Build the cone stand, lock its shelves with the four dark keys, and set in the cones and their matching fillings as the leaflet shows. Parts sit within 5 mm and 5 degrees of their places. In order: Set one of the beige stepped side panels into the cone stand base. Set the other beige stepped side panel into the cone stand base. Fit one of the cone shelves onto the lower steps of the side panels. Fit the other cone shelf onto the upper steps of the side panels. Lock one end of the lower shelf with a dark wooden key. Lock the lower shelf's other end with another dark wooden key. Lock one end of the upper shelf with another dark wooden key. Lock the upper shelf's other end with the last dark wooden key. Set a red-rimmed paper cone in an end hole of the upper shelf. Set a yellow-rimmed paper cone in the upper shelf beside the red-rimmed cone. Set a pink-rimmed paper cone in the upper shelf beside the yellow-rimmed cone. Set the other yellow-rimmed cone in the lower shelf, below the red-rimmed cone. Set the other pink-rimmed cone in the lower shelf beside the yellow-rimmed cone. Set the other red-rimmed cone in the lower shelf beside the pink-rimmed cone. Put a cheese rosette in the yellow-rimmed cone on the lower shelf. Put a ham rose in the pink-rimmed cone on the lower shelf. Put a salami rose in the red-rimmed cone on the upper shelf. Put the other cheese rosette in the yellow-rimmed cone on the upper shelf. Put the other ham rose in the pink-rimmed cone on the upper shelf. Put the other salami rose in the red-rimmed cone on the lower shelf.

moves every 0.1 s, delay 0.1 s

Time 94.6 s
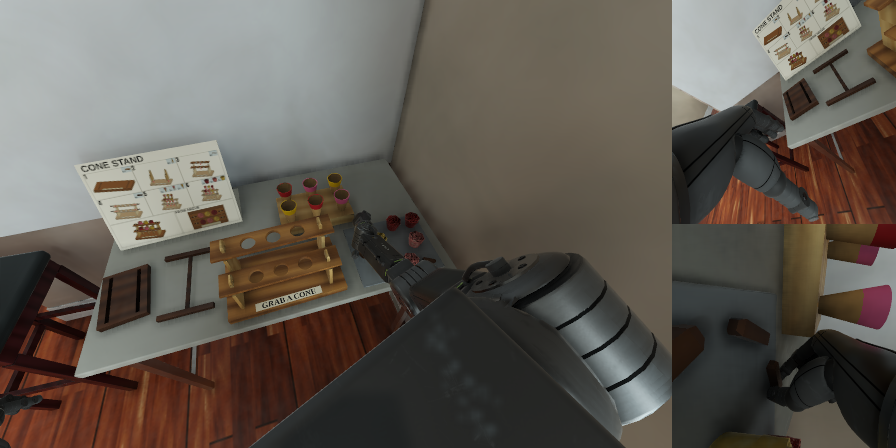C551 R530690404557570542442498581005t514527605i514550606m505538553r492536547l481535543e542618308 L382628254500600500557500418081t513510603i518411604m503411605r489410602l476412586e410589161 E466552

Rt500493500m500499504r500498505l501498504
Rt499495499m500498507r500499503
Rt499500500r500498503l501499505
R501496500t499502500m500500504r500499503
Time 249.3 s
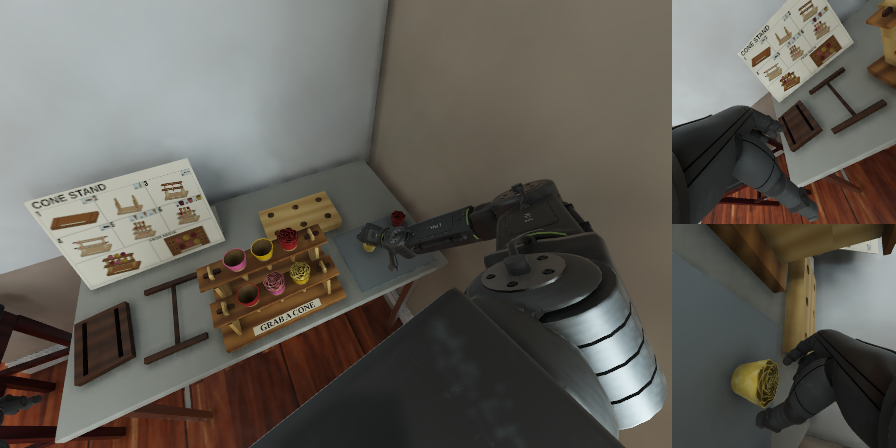C551 R529681381518582554405500532040t512503605i513575606m505536562r492533556l482533549e581584326 L382628254500600500557500418081t513510603i518411604m503411605r489410602l476412586e409589161 E466552

Rt500503500i500497500
hold
Rt500503500i500497500
Rt500503500i500497500
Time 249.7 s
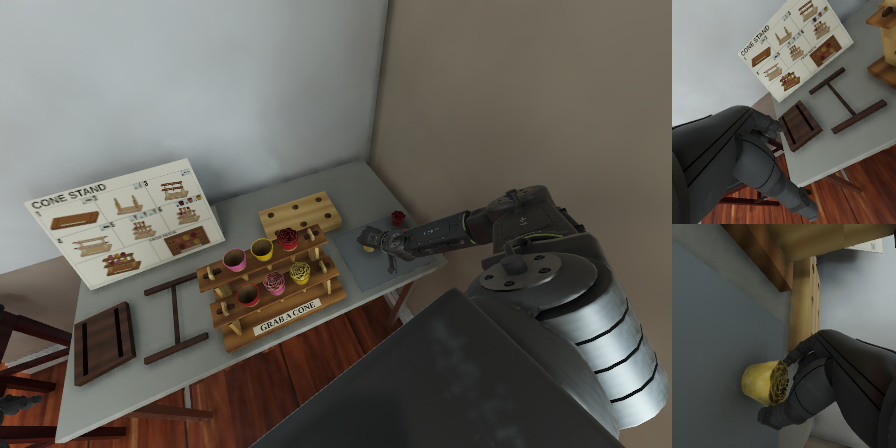C551 R529682381518582554405500532035t512506605i513571606m505536562r492533556l482533549e581585326 L382628254500600500557500418081t513510603i518411604m503411605r489410602l476412586e409589161 E466552

hold
Rt500503500i500497500
Rt500498500i500501500
Rt500502500i500498500r500500499
Rm500500498r500500498l501500499
R500495499l501500498
R500488499t500503500i500497500m500500498r500500498
R500476499m500500498
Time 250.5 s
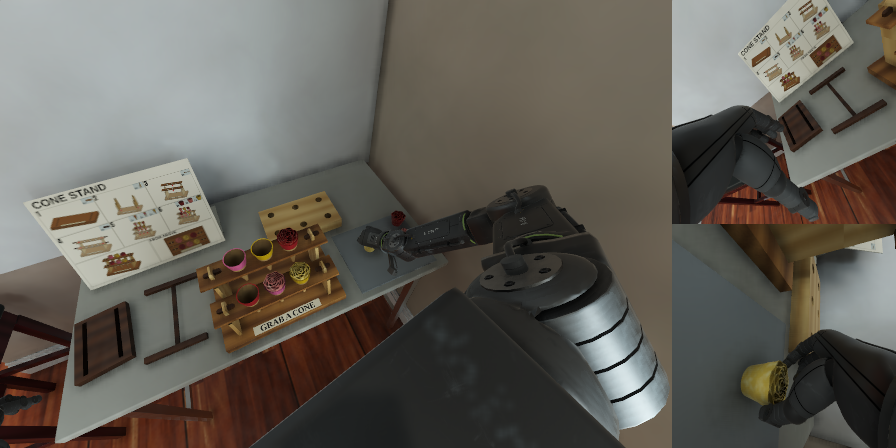C551 R529681381518582555405500532033t512507605i513570606m505536560r492533554l482533548e581584326 L382628254500600500557500418081t513510603i518411604m503411605r489410602l476412586e409589161 E466552

R500468499r500501498l500500499
R500474499t500503500
R501485499
hold
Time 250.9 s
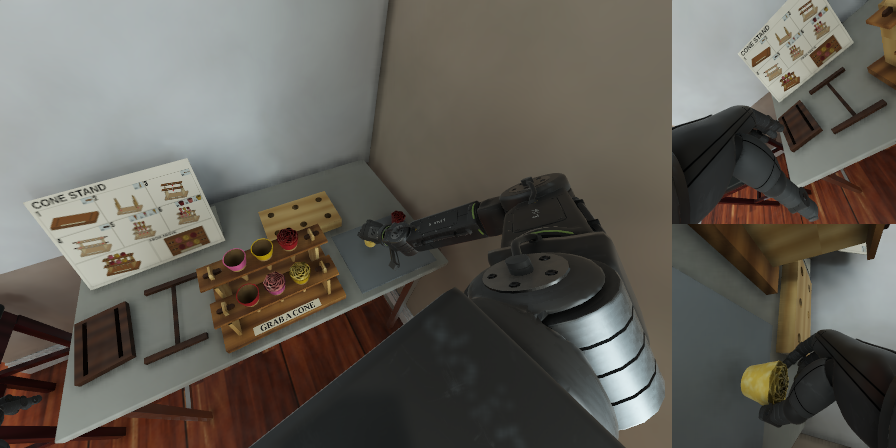C551 R529673381518582555405500532033t512508605i512569606m505536558r492534552l482533547e585578327 L382628254500600500557500418081t513510603i518411604m503411605r489410602l476412586e409589161 E466552

hold
hold
R499485499
R498469498500499500500
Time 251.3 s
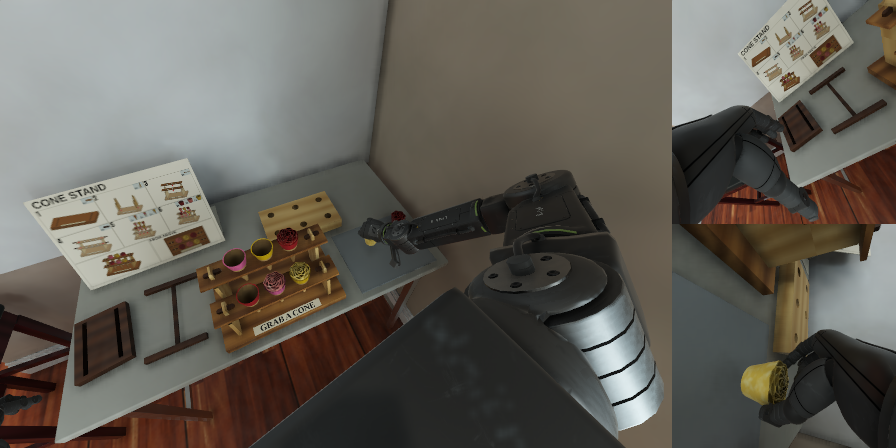C551 R529671381518582554405500532033t512508605i512569606m505536558r492534552l482533547e585577327 L382628254500600500557500418081t513510603i518411604m503411605r489410602l476412586e409589160 E466552

R494452496500498500500
R489444493500497500500
R481441490500496501500
R474442487500496501500
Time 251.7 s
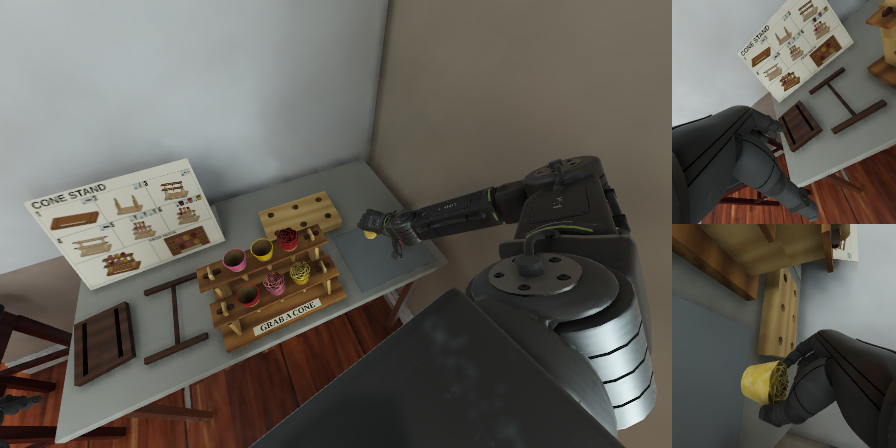C551 R525653379517582555404500529033t512508605i512569606m505536558r492534552l482533547e591567326 L382628254500600500557500418081t513510603i518411604m503411605r489410602l476412586e409589161 E466552

R465447484499495500500
R459451481499495500500e497486506
R454457478499495500500
R452461476500495500500
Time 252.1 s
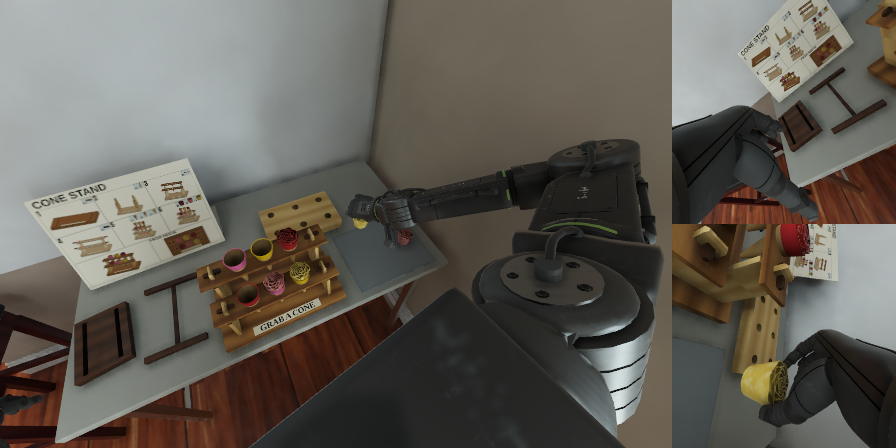C551 R512636373513582555403500524033t512508605i512569606m505536558r492534552l482533547e591561328 L382628254500600500557500418081t513510603i518411604m503411605r489410602l476412586e409589161 E466552

R449466475500495500500
R447469474500495500500
R444474473500495501500
R443479473500495501500e458508524
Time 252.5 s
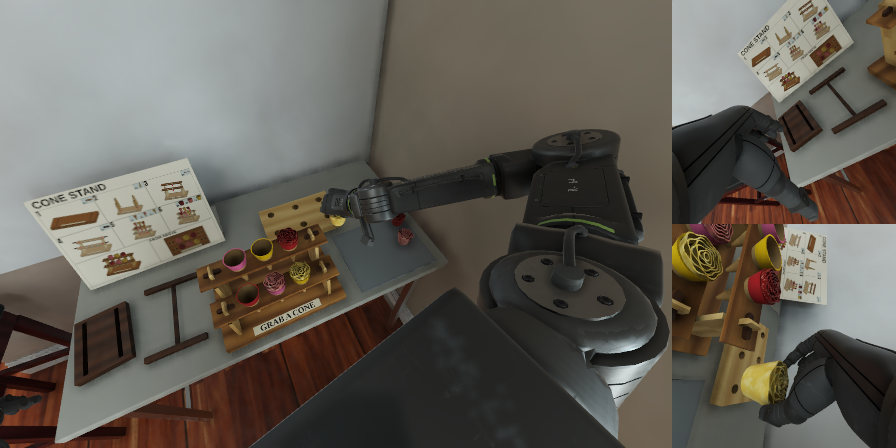C551 R493625365510582556402500518033t512508605i512569606m505536558r492534552l482533547e582563334 L382628254500600500557500418081t513510603i518411604m503411605r489410602l476412586e409589161 E466552

R442486473500495500500e451508525
R442490473500495500500
R447495474499496500500
R453499477499496501500
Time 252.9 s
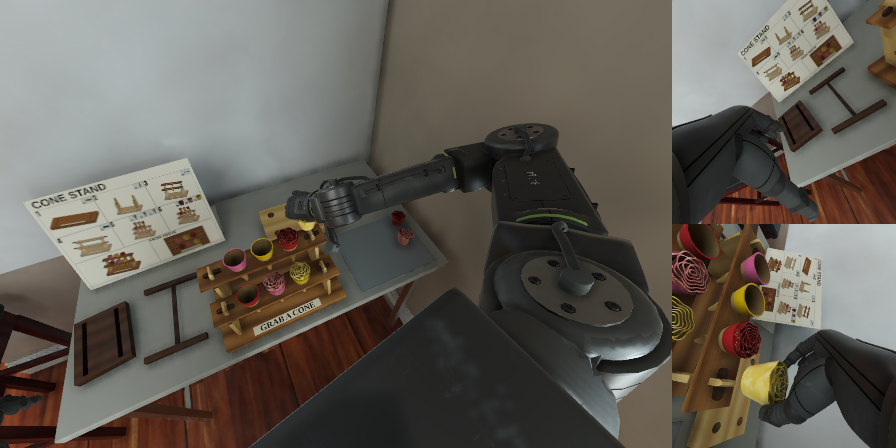C551 R476621357508582556401500513033t512508605i512569606m505536558r492534552l482533547e565566342 L382628254500600500557500418081t513510603i518411604m503411605r489410602l476412586e410589161 E466552

R455503478500496501500
R455506478500495501500
R459510479e455511504
R466512483500497501500
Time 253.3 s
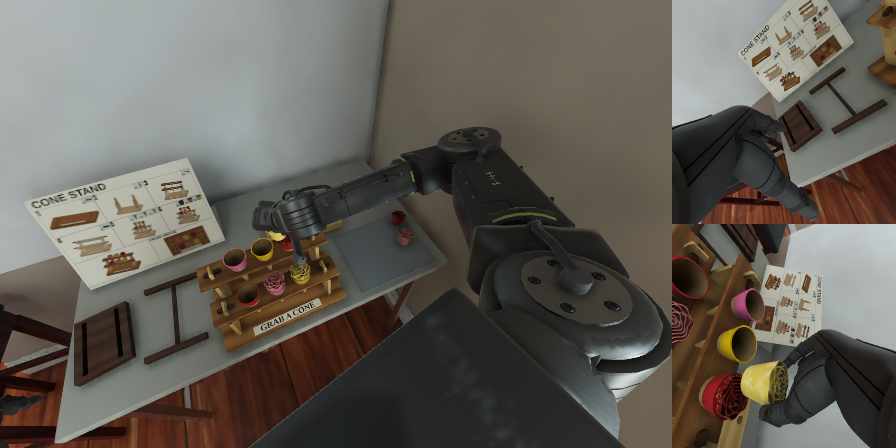C551 R459623349504583556400500508033t512508605i512569606m505536558r492534552l482533547e549570344 L382628254500600500557500418081t513510603i518411604m503411605r489410602l476412586e410589161 E466552

R479510489
hold
hold
hold
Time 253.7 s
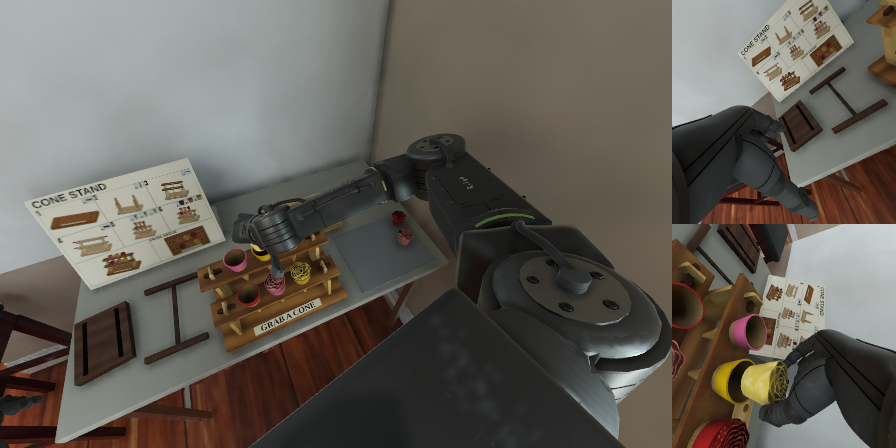C551 R452626345503583556400499506033t512508605i512569606m505536558r492534552l482533547e544573344 L382628254500600500557500418081t513510603i518411604m503411605r489410602l476412586e410589160 E466552

hold
hold
R502499500
R503500500
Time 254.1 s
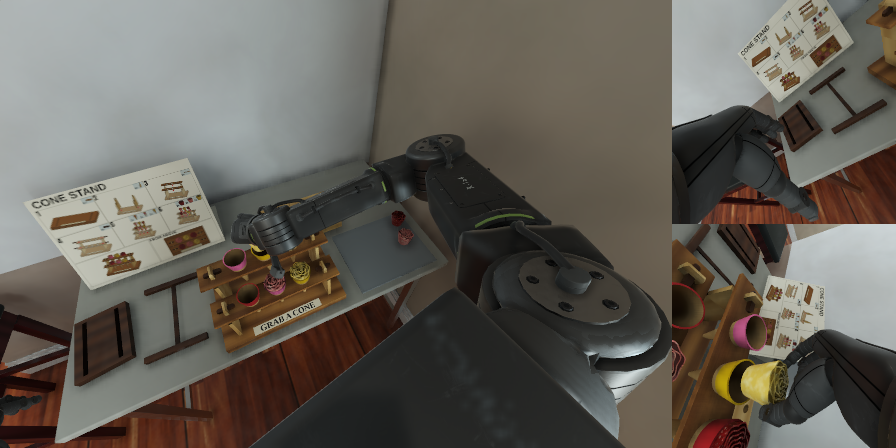C551 R452626346503583556400499506033t512508605i512569606m505536558r492534552l482533547e544573344 L382628254500600500557500418081t513510603i518411604m503411605r489410602l476412586e410589160 E466552

hold
hold
hold
R501499500
hold
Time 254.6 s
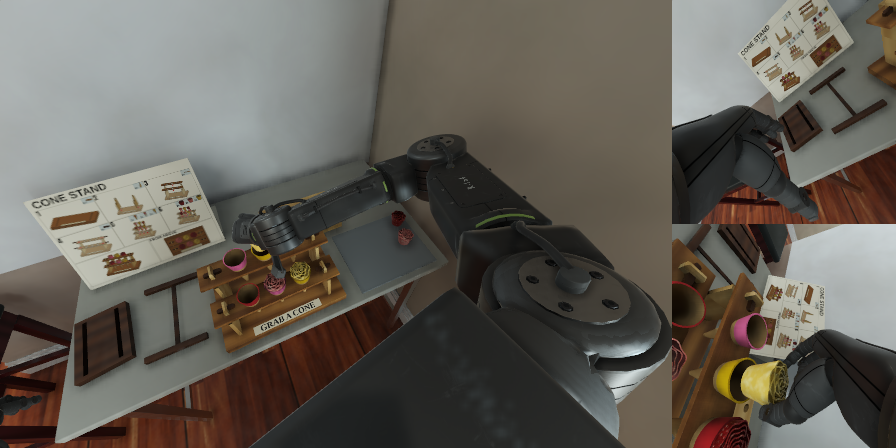C551 R453626346503583556400499506033t512508605i512569606m505536558r492534552l482533547e544573344 L382628254500600500557500418081t513510603i518411604m503411605r489410602l476412586e410589160 E466552

R501503500500500499500
R501512499
R501519499
R501522499499500500500
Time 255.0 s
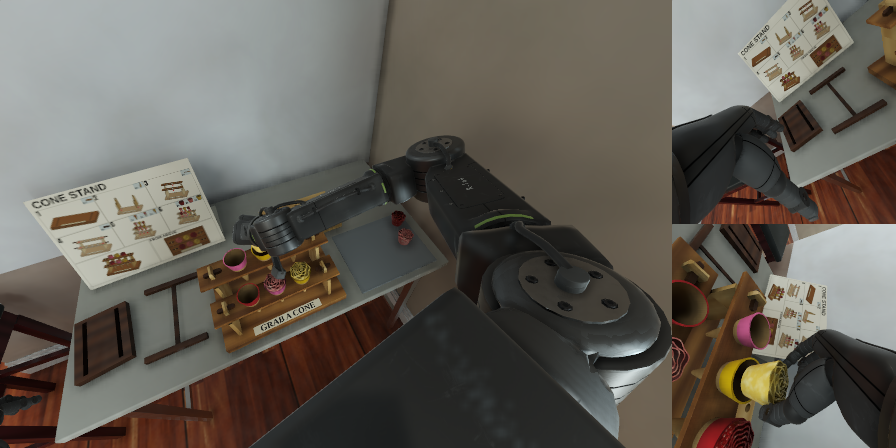C551 R452630346504583556400500506033t512508605i512569606m505536558r492534552l482533547e544574344 L382628254500600500557500418081t513510603i518411604m503411605r489410602l476412586e410589161 E466552

R501519499
R501514499
R501508499t499502500i500498500
Rt500501500i500500501
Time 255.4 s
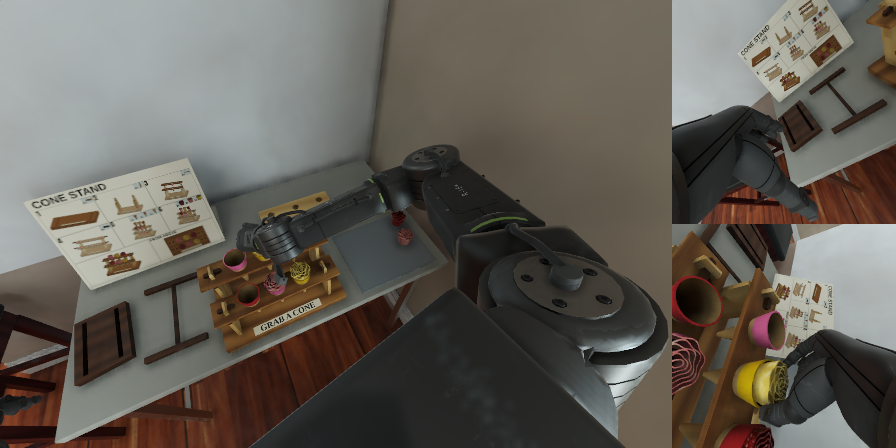C551 R452635346504583555400500506033t512508605i512569606m505536558r492534552l482533547e543577343 L382628254500600500557500418081t513510603i518411604m503411605r489410602l476412586e410589160 E466552

Rt500499500i500501500
R501500500t500498500i500502500
Rt500497500i500502499
Rt500496500i500503500
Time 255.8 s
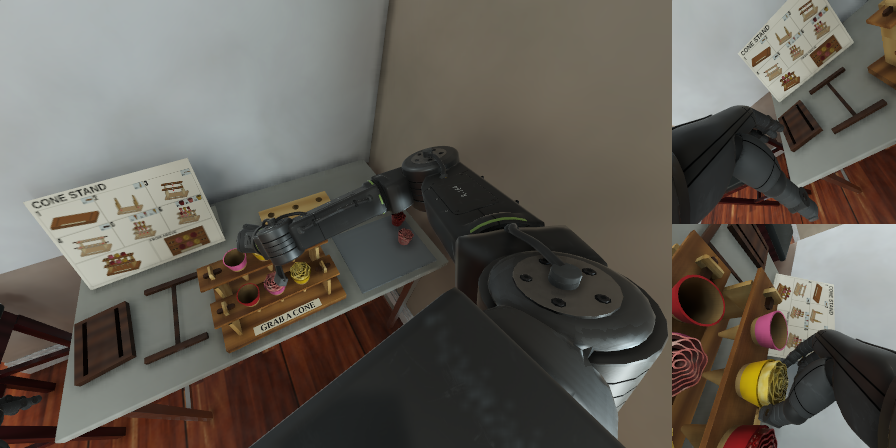C551 R452635346503583555400500506036t512506605i512572606m505536558r492534552l482533547e543577343 L382628254500600500557500418081t513510603i518411604m503411605r489410602l476412586e410589161 E466552

Rt500495500i500505500m500500502r500500501l500500501
Rm500500503r500500502
R505493501
R511483503500501500500m500500502r500500502l500500501
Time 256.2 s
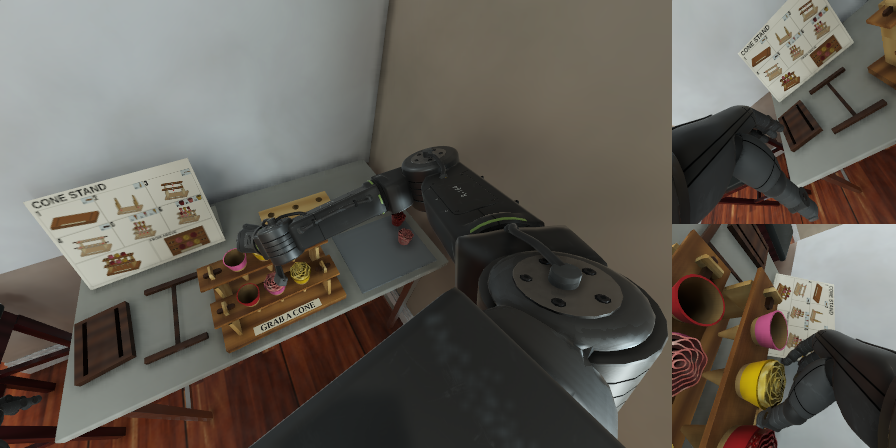C551 R453634346504583555400500506043t512501605i512577606m505536561r492534553l482533548e544577343 L382628254500600500557500418081t513510603i518411604m503411605r489410602l476412586e410589161 E466552

R524477508500503500500l500500501
R540481514500505500500r500500502l500500501e537481502
R553489520500506500500l500500501
R560497523500507500500
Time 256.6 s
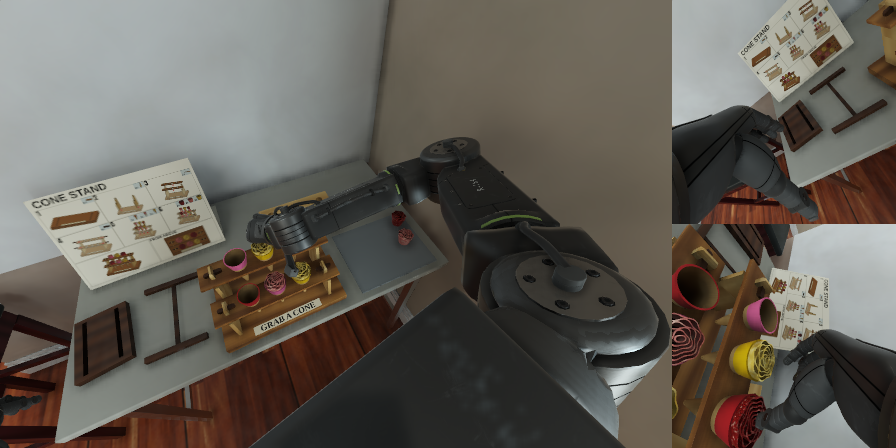C551 R464629350506583555401500511043t512501605i512577606m505536562r492534555l482533549e555572343 L382628254500600500557500418081t513510603i518411604m503411605r489410602l476412586e410589161 E466552

R556501521500507500500
R544502516500508500500
R538504514501508499500
R543507517501508499500
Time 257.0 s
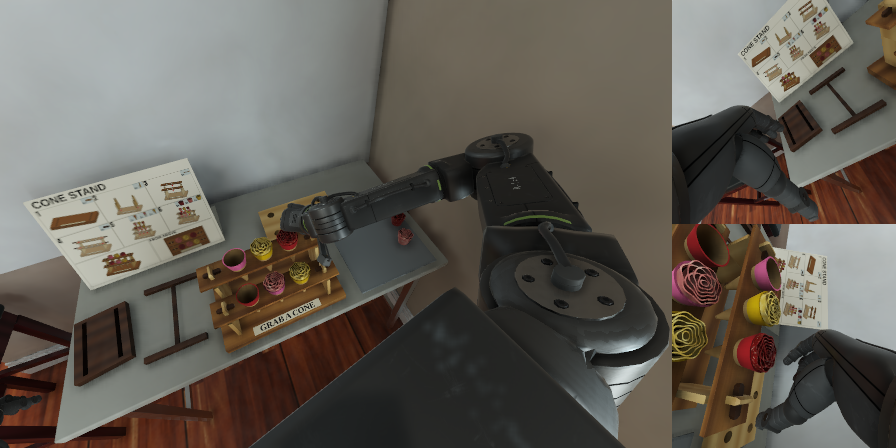C551 R482630358511583555402500521043t512501605i512577606m505536562r492534556l482533549e569569339 L382628254500600500557500418081t513510603i518411604m503411605r489410602l476412586e409589161 E466552

R553511520501508499500
R560514522500507500500
R561517522500507500500
R560520523500508500500
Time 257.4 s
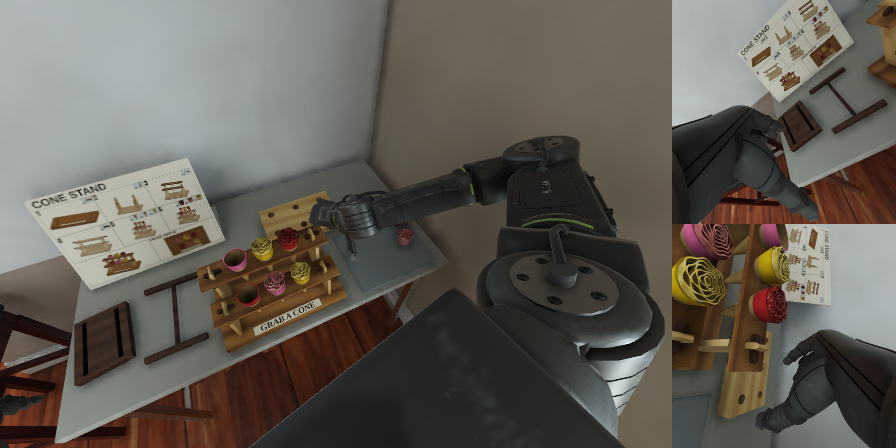C551 R499634364516583554404500528043t512501605i512577606m505536562r492534556l482533549e583566333 L382628254500600500557500418081t513510603i518411604m503411605r489410602l476412586e410589161 E466552

R559523522501508500500
R557525522501508499500
R556528521501507499500
R555530521500507499500
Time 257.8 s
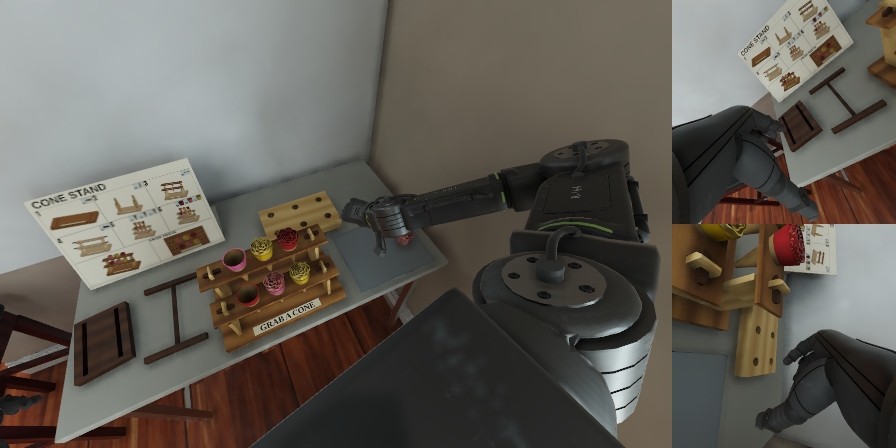C551 R519643372521583552407500537043t512501605i512577606m505536562r492534556l482533549e592563326 L382628254500600500557500418081t513510603i518411604m503411605r489410602l476412586e409589161 E466552

R555532520500508500500
R554534520500508500500
R553535519501508500500
R552536519501507499500e497508501
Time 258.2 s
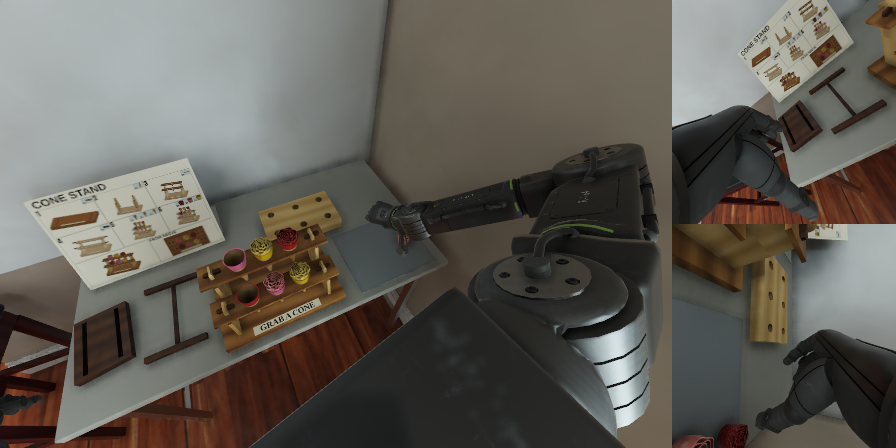C551 R538654380525582550411500545043t512501605i512577606m505536562r492534556l482533549e594564324 L382628254500600500557500418081t513510603i518411604m503411605r489410602l476412586e409589161 E466552

R549535518501507499500
R546534517500507500500
R541533514500507500500
R533531511500506500500
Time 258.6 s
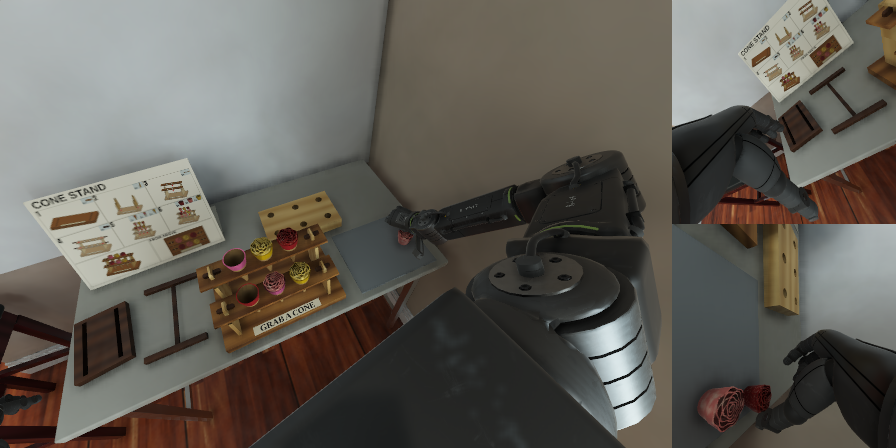C551 R556668387530582548415500553043t512501605i512577606m505536562r492534556l482533549e592569324 L382628254500600500557500418081t513510603i518411604m503411605r489410602l476412586e409589161 E466552

R523524507
R512514503
hold
hold
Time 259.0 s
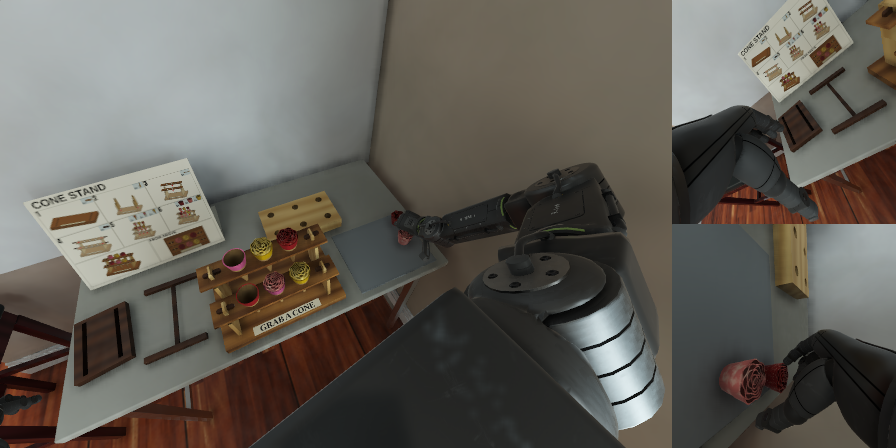C551 R560673388531582547416500555043t512501605i512577606m505536562r492534556l482533549e591573324 L382628254500600500557500418081t513510603i518411604m503411605r489410602l476412586e409589161 E466552

hold
hold
hold
R499499499
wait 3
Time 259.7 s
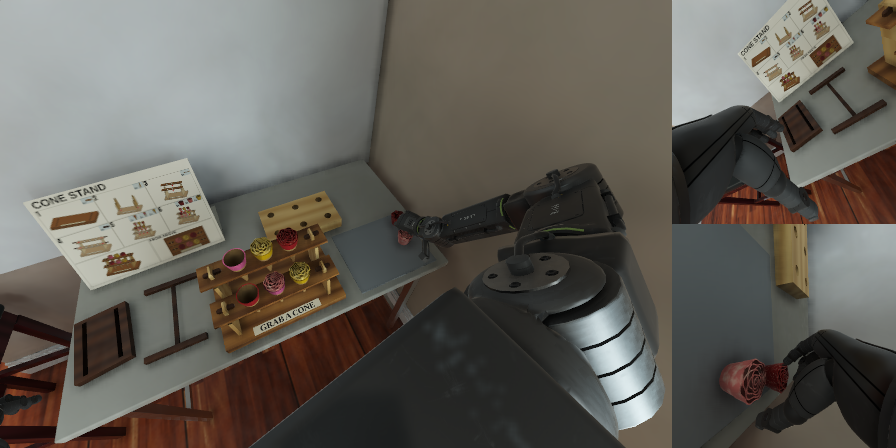C551 R559673388532582548416500555043t512501605i512577606m505536562r492534556l482533549e590573325 L382628254500600500557500418081t513510603i518411604m503411605r489410602l476412586e409589161 E466552

R500510498501501500500
R500521498t500501500
R500525498t500503500i500498500
R500521499500501500500
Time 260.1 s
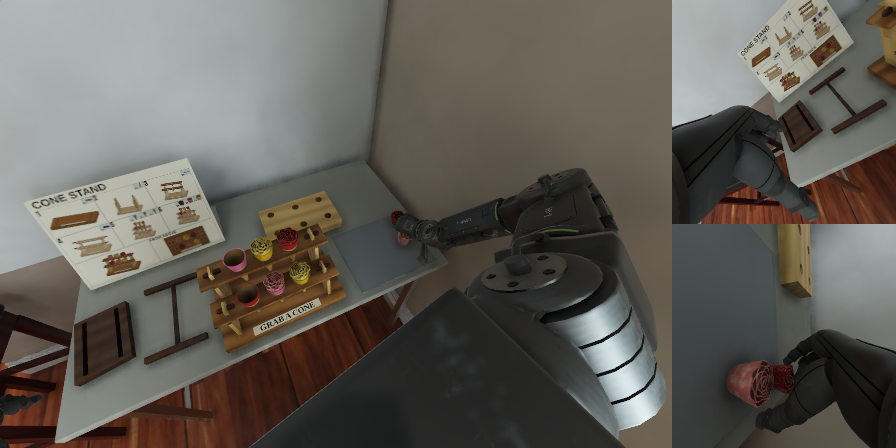C551 R559679388532582548417500556042t512502605i512576606m505536562r492534556l482533549e588578325 L382628254500600500557500418081t513510603i518411604m503411605r489410602l476412586e409589161 E466552

R500512499t500503500
Rt500503500i500498500
Rt500503500
Rt500503500
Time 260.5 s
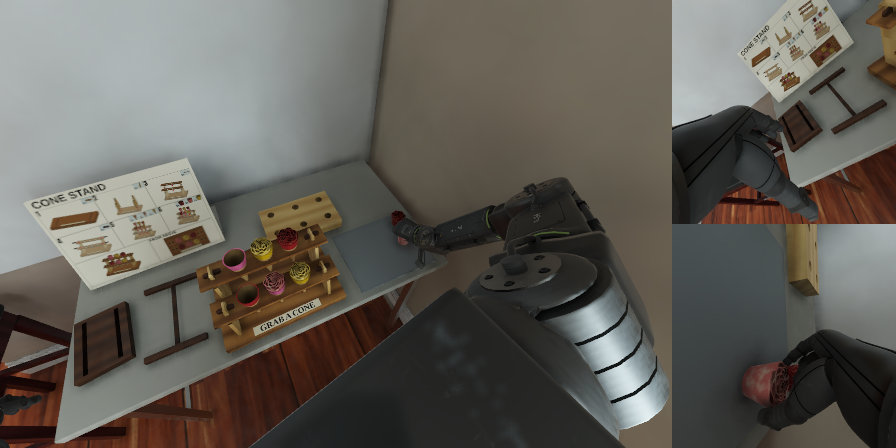C551 R559682388532582547417500556036t512506605i512574606m505536562r492534556l482533549e586580325 L382628254500600500557500418081t513510603i518411604m503411605r489410602l476412586e409589161 E466552

Rt500503500i500498500
Rt500503500
Rt500503500
Rt500503500i500498500
Rt500503500
R501498499t500499500i500503500
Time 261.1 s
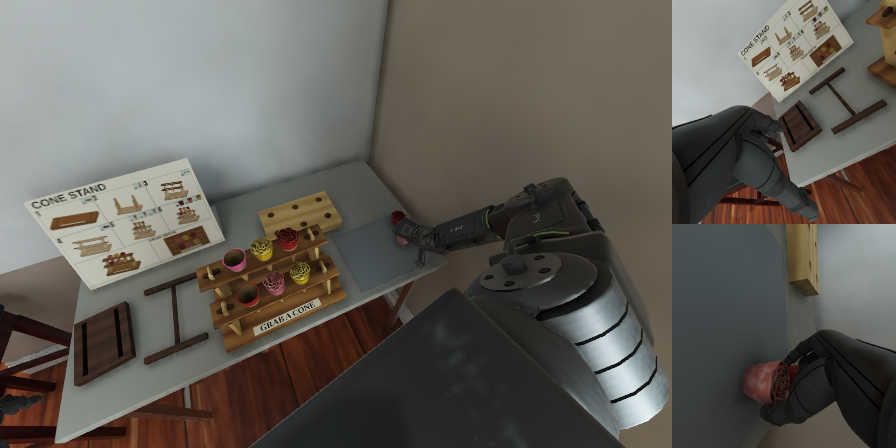C551 R559682388532582547417500556032t512509605i512572606m505536562r492534556l482533549e586580325 L382628254500600500557500418081t513510603i518411604m503411605r489410602l476412586e409589161 E466552

R501495499t501502500i501499500m500500499r500500499
R501488499m500500498r500500498l501500499
R500477499i500497500r500500497l501500498
R500468499t500503500m500500498
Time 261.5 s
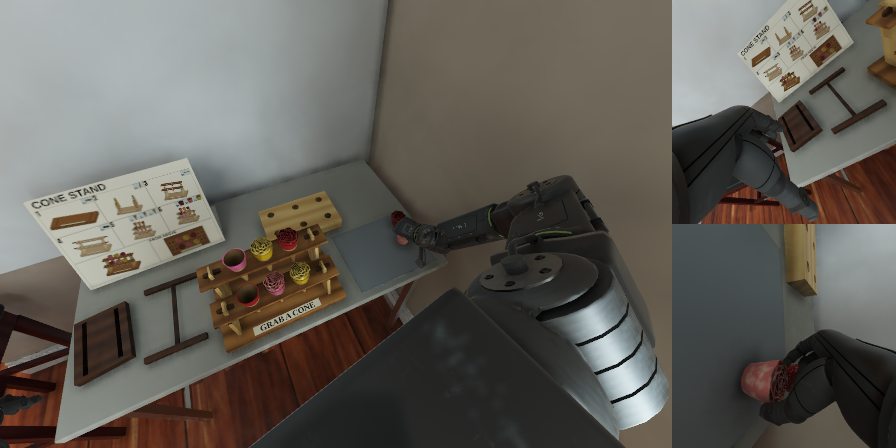C551 R560679388532582547417500556032t513510605i513572606m505536560r492534554l482533548e588577325 L382628254500600500557500418081t513510603i518411604m503411605r489410602l476412586e409589161 E466552

R500473499r500500498
Rm500501498l500500499
hold
hold
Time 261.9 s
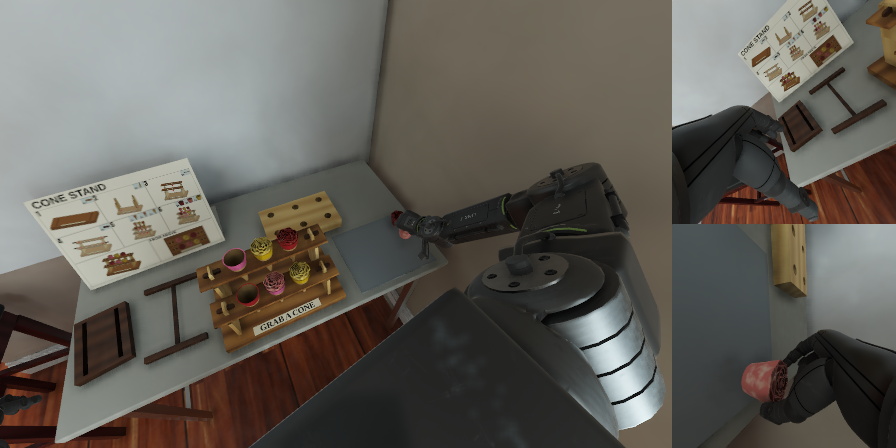C551 R559672388532582547417500556032t513510605i513572606m505537558r492534552l482533547e591572324 L382628254500600500557500418081t513510603i518411604m503411605r489410602l476412586e409589161 E466552

Ri500497500
R499497499
R496484497500499500500
R490470494500498500500t499503500
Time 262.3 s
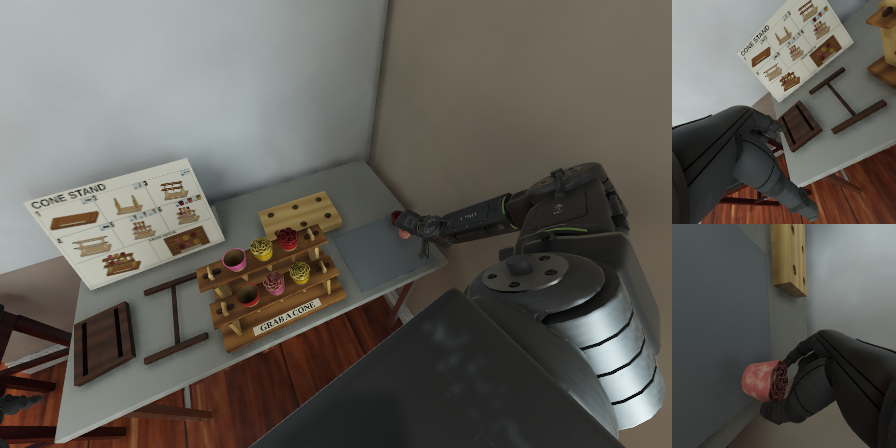C551 R559669388532582547417500556031t513510605i513572606m505537558r492534552l482533547e592571324 L382628254500600500557500418081t513510603i518411604m503411605r489410602l476412586e409589160 E466552

R479458489500496500500
R467454485500495500500
R457454482500494500500
R451457480500493500500
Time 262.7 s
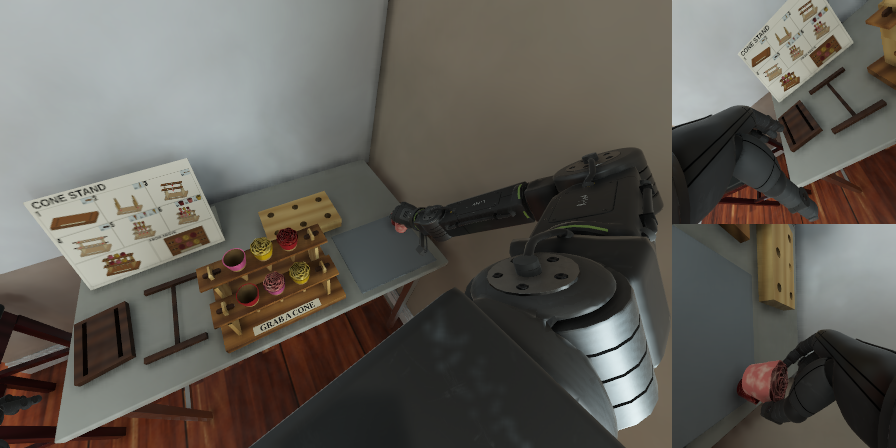C551 R547654383529582549414500551031t512511605i513572606m505537558r492534552l482533547e596563322 L382628254500600500557500418081t513510603i518411604m503411605r489410602l476412586e409589161 E466552

R448460478500492500500
R446463477500492500500
R445465476500493500500
R444467476500493501500
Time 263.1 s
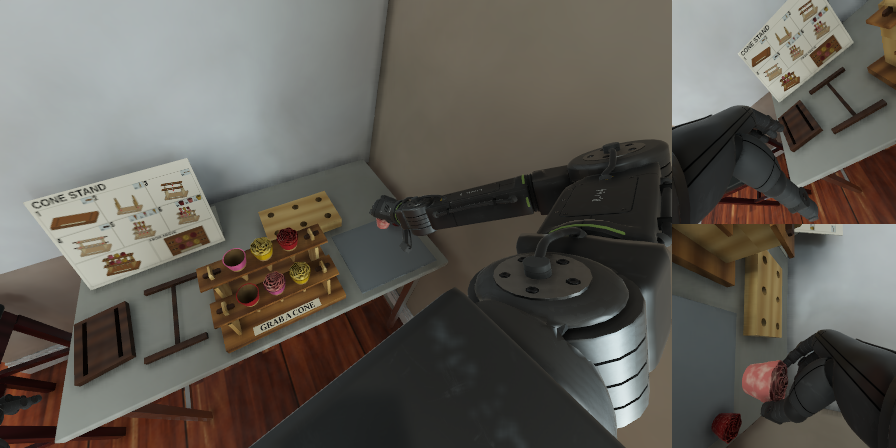C551 R531643376526582552410500544031t512511605i513572606m505537558r492534552l482533547e596561323 L382628254500600500557500418081t513510603i518411604m503411605r489410602l476412586e409589161 E466552

R443469476500493501500e485503515
R443470476500493501500
R442472476500493500500
R441475475500493500500
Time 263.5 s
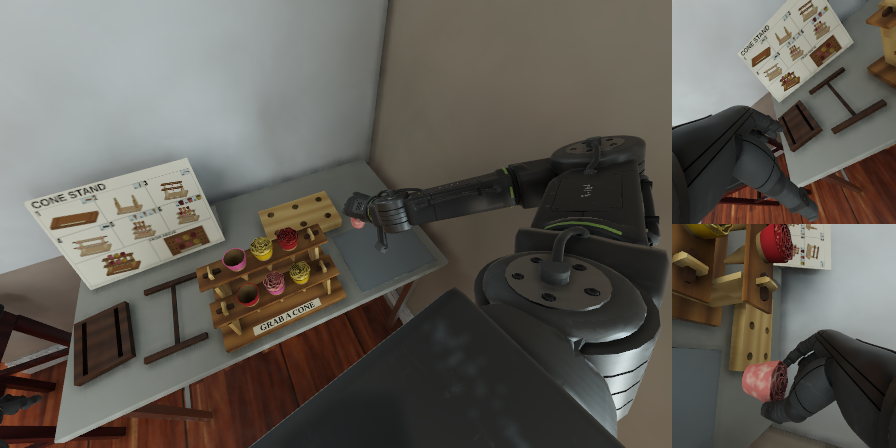C551 R508631367520582554407500536031t512511605i513571606m505537558r492534552l482533547e590562328 L382627254500600500557500418081t513510603i518411604m503411605r489410602l476412586e409589161 E466552

R440477474500492500500i500497500
R439479474500493500500
R439482474500493500500
R438484474500493500500t501503500e447513523
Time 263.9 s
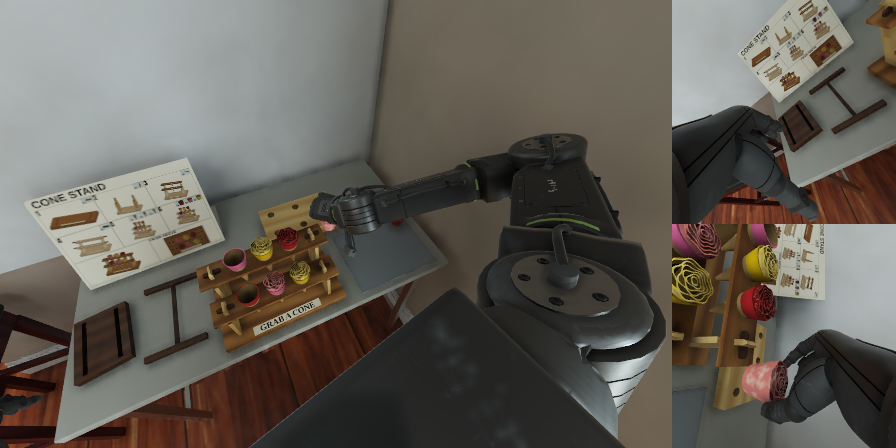C551 R489625360517582555404500529030t512511605i513571606m505537558r492534552l482533547e576567337 L382627254500600500557500418081t513510603i518411604m503411605r489410602l476412586e409589161 E466552

R438487473500492501500e444511520
R439489474500492501500e442509517
R448492477500493501500
R456494481500493500500
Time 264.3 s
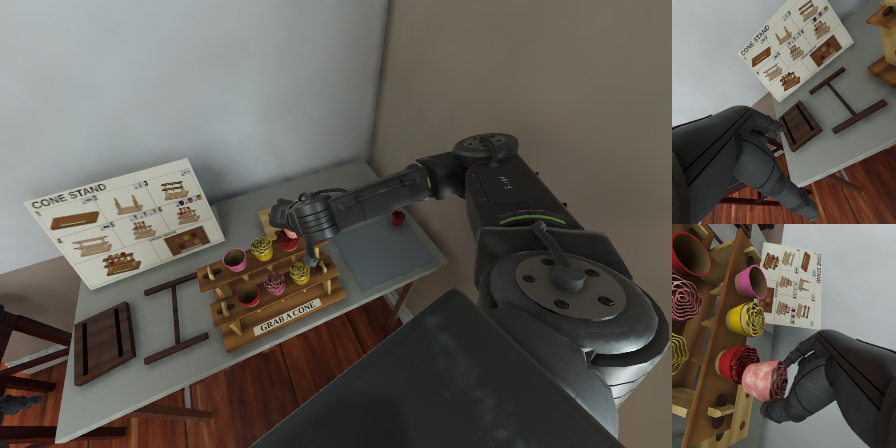C551 R467621350511582556402500519030t513511605i513571606m505537558r492534552l482533547e558571343 L382628254500600500557500418081t513510603i518411604m503411605r489410602l476412586e410589161 E466552

R455496480500493500500
R448498478500493501500
R443501476500493501500e443508500
R445505477500493501500e445507496
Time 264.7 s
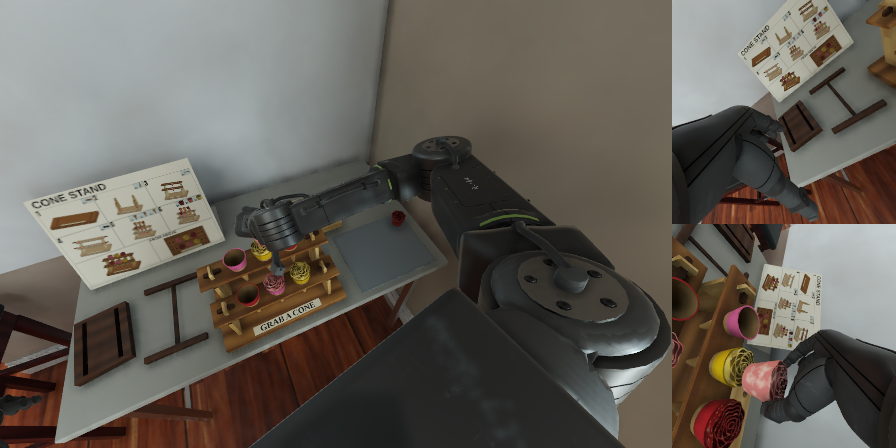C551 R448621343507582557401500511030t513511605i513571606m505537558r492534552l482533547e540574344 L382628254500600500557500418081t513510603i518411604m503411605r489410602l476412586e410589160 E466552

R454511481
R466516485500496501500t499503499
R482514491
hold
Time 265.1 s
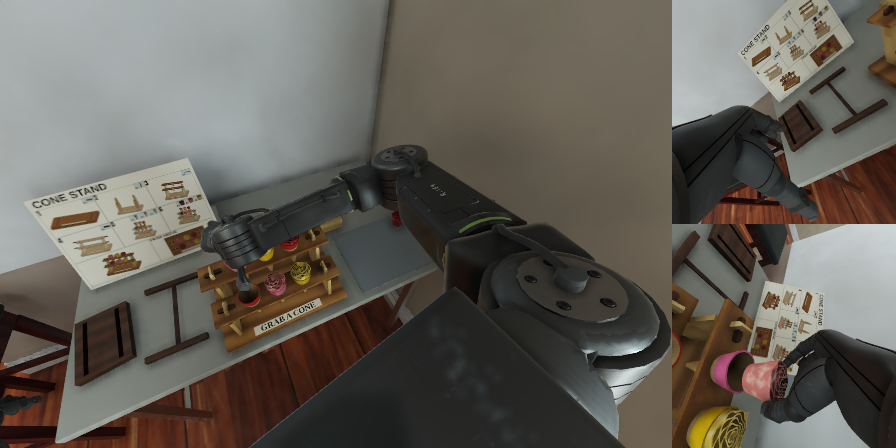C551 R437626339504582557400500507030t512512604i513571606m505537558r492534552l482533547e528577342 L382628254500600500557500418081t513510603i518411604m503411605r489410602l476412586e411589161 E466552

R501502499
hold
hold
hold
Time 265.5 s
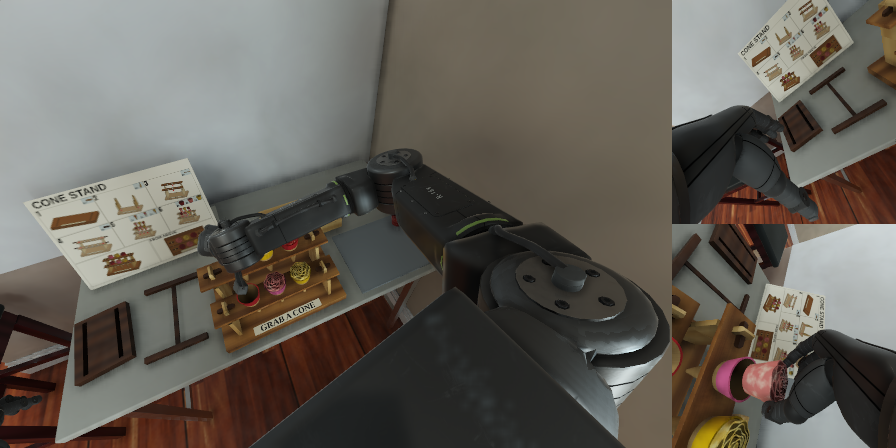C551 R437626338503582557400500507030t512512604i513571606m505537558r492534552l482533547e527578341 L382628254500600500557500418081t513510603i518411604m503411605r489410602l476412586e410589160 E466552

hold
hold
R503500500
hold
hold
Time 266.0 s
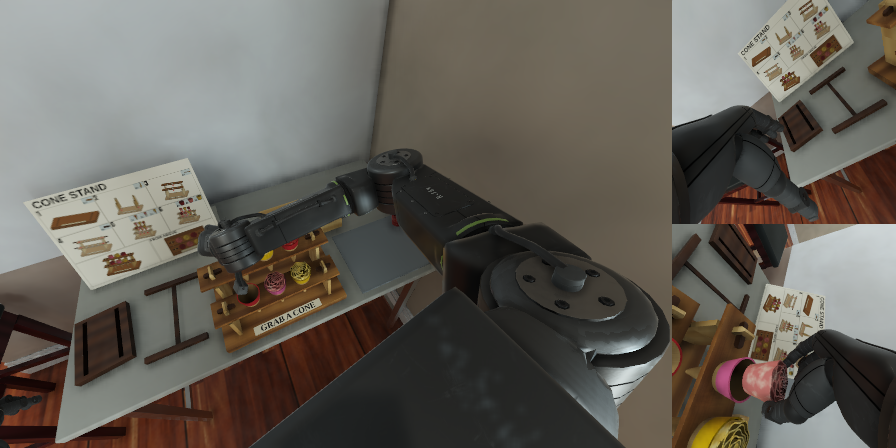C551 R437626338503582557400500507029t512512604i513571606m505537558r492534552l482533547e528578341 L382628254500600500557500418081t513510603i518411604m503411605r489410602l476412586e410589161 E466552

hold
R501508500500500499500
R502516500499500499500
R502522500
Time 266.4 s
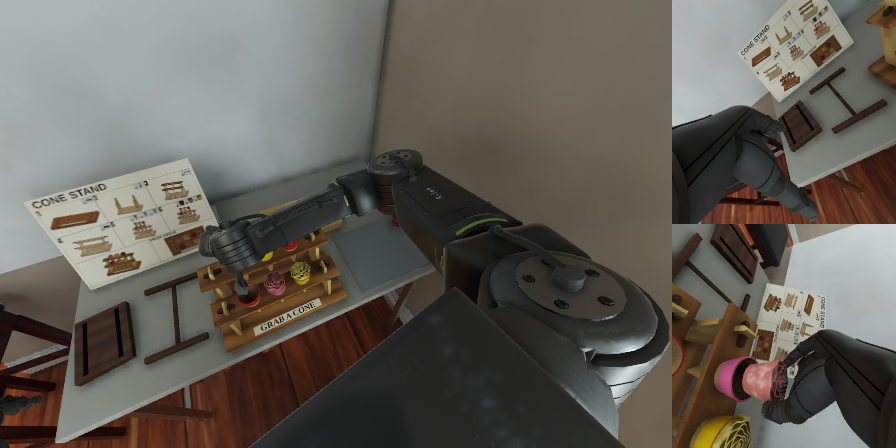C551 R437629338504582557400501507029t512512604i513571606m505537558r492534552l482533547e527579341 L382628254500600500557500418081t513510603i518411604m503411605r489410602l476412586e410589161 E466552

R502521500
R502517499
R501511499t500502500
R501506499t500501500i500499500
